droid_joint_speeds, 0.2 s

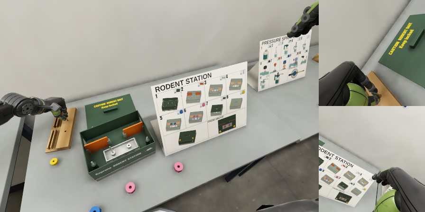R joints 15 99 37 118 104 -99 33, 319 -374 477, 0 0 -100, 100 0 0, 96, tips 15 -12 123, 21 106 124, 4 106 125, -13 107 122, -28 104 102. L joints 81 50 -106 74 79 -29 18, 605 323 60, 0 1 -100, -97 25 0, 0, tips 15 -35 125, 17 -51 125, 7 -44 72, -10 -40 64, -21 -39 57. Torso joints 460. Base. Camera 99 -16 626, 64 -13 -76, -20 -98 0

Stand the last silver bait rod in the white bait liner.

[0.00, 0.00, 0.00, 0.00, 0.00, 0.00, 0.00, 0.00, 0.000, 0.000, 0.000, 0.000, 0.000, 0.000, 0.000, 0.000, 0.000, 0.000, 0.000, 0.000, 0.000, 0.000, 0.000, 0.10, 0.06, 0.04, 0.10, 0.01, -0.13, 0.00, 1.00, 0.000, 0.000, 0.000, -0.004, -0.005, 0.007, 0.000, 0.000, -0.011, 0.000, 0.000, -0.012, 0.000, 0.000, 0.000, 0.000, 0.000, 0.000, 0.00]
